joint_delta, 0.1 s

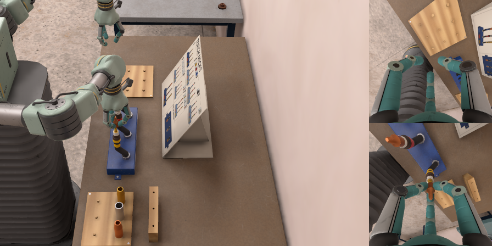R joints 110 28 -105 106 -104 96 -72, 468 -107 219, 0 0 -100, 45 -89 0, 12, tips 0 -14 146, 12 7 146, -11 6 146. L joints 108 64 -95 117 -118 118 14, 413 329 245, 0 0 -100, 100 0 0, 35, tips 0 26 146, 22 -13 146, -22 -13 146. Torso joints 330. Base. Camera 627 -1221 1375, 5 69 -72, 100 -3 3

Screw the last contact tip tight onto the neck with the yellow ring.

R501505490509503485382488t500509496i487492492m513495493 L500500500500500500500501t500499500i500501499m500501500 B500500500
